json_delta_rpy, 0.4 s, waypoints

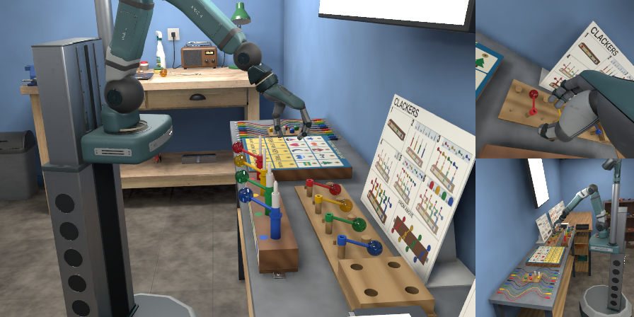R 551 -43 186, 0 0 -100, 99 -12 0, 40, tips 15 19 125, 24 74 125, 6 74 125. Base. Camera 657 -1297 541, -19 93 -32, 98 19 -2

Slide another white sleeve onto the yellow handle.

{"arm": {"position": {"x": -19.3, "y": 156.4, "z": -9.2}, "rotation": {"roll": 0.5, "pitch": -0.5, "yaw": 17.5}, "thumb": {"thumb_x": 0.1, "thumb_y": 0.1, "thumb_z": 0.0}, "index": {"index_x": 0.5, "index_y": 0.3, "index_z": 0.0}, "middle": {"middle_x": 0.0, "middle_y": 0.2, "middle_z": -0.2}}}
